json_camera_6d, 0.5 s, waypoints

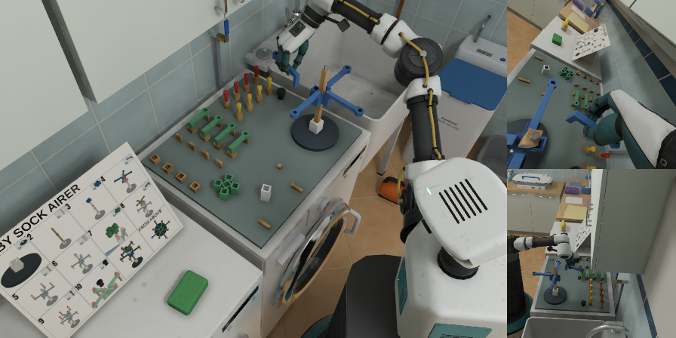R 110 -297 1238, -4 60 80, -86 39 -34, 10, tips 15 35 124, 24 60 125, 6 60 126, -10 43 56, -22 42 51. Base. Camera 1901, 0 -62 -79
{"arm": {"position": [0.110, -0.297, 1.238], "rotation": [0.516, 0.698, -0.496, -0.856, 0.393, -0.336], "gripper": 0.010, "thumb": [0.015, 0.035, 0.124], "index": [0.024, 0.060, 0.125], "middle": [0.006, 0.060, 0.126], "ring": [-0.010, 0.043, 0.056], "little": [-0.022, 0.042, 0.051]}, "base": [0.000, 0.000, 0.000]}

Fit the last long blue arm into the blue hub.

{"arm": {"position": [0.163, -0.297, 1.243], "rotation": [0.742, 0.555, -0.376, -0.669, 0.577, -0.469], "gripper": 0.000, "thumb": [0.015, 0.046, 0.121], "index": [0.023, 0.056, 0.124], "middle": [0.006, 0.054, 0.123], "ring": [-0.010, 0.043, 0.056], "little": [-0.021, 0.041, 0.052]}, "base": [0.000, 0.000, 0.000]}
